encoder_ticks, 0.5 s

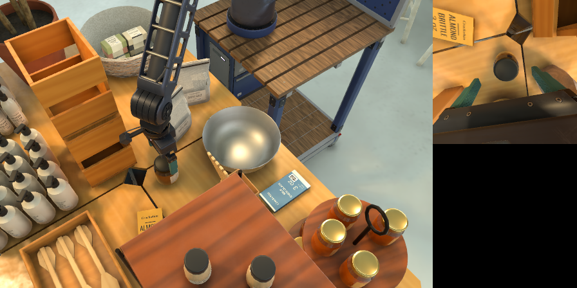R joints -32 38 -2 102 2 40 29, 768 282 877, 0 0 -100, 0 -100 0, 110. Camera 973 830 1758, -33 -46 -82, -81 59 0
1689,2477,2025,3206,2068,2508,2374,110

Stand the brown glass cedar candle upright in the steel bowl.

1693,2537,2028,3213,2070,2440,2371,110
